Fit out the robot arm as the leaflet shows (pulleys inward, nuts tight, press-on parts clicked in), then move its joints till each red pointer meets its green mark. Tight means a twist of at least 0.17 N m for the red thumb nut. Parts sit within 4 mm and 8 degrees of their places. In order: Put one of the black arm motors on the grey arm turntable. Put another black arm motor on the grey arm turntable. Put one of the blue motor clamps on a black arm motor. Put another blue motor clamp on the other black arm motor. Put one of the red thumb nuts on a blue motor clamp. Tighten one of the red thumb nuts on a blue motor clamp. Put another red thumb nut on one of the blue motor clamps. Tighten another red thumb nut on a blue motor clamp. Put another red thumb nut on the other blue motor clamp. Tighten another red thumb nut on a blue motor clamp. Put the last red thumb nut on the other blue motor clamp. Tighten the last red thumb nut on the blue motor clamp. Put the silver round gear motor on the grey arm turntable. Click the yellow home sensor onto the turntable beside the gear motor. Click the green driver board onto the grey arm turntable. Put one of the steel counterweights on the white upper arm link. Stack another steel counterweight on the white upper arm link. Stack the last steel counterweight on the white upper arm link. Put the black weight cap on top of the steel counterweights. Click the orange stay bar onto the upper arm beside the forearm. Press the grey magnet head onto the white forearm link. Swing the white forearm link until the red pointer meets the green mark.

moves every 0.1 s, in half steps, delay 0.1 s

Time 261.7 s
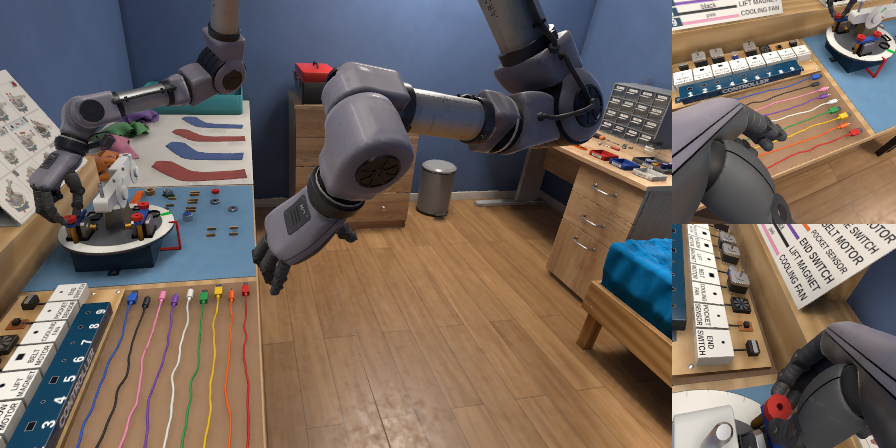C527 R360603450509600499441504419015t511531624i522563625m505560625r489540560l473538555e432532514 L493571374522581555594468509096t515512623i526395624m505394625r484394622l460398603e575523392

R505500496511608504500t504513497r500501497l500501498
R505502496512608503500t504511497i500494498m500495498l500501498
R502500495514606503500t504509498i500495499m500496499l500501498
R500500496514610503500t503508498m500497499r500501499
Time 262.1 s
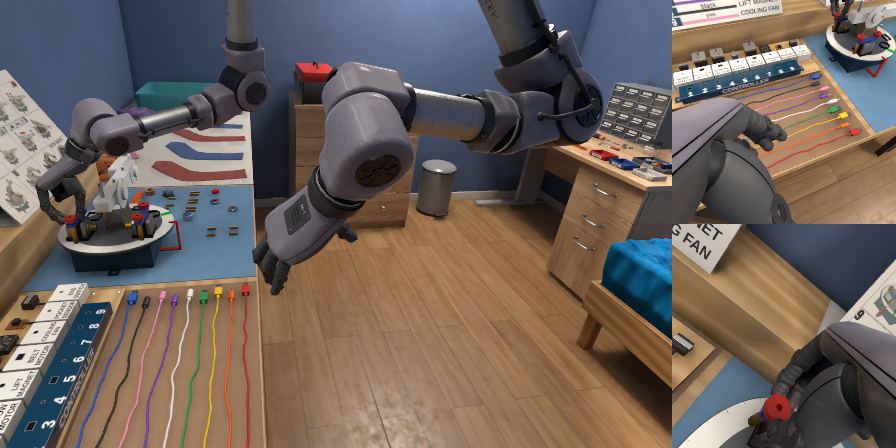C527 R360603450507600501401507488016t512531624i522563625m505560625r488541557l473539552e448539498 L494571374522581555594468509096t515512623i526395624m505394625r484394622l460398603e575523392

R500500496512608503500t503507498i500496499m500498499r500502499l500501499
R499500494514608503500t502506498
R498500494514608503500t502506499i500497499m500499499r500500501
R497500497514606503500m500498499l500500501
